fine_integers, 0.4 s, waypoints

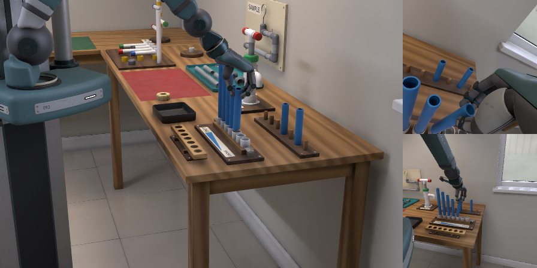R 380 451 974, -13 14 -98, 79 61 -2, 13, tips 15 31 124, 24 60 125, 7 59 125. Base. Camera 1358 -743 1408, -64 68 -34, 73 69 0
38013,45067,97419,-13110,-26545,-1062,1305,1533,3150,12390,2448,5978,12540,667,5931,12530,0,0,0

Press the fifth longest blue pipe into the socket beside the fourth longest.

38117,45068,96912,-13138,-26573,-1042,0,1658,4833,11818,2210,5215,12316,608,5170,12198,11,0,-3
